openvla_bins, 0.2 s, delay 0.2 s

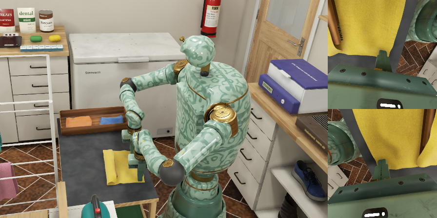R -153 212 1846, -10 87 49, -97 4 -25, 0. L -107 309 1686, -9 86 50, 99 0 17, 0. Base. Camera 1132, 8 -86 -50

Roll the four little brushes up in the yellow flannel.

127 128 128 128 128 128 11 127 128 128 128 128 128 6 128 128 128
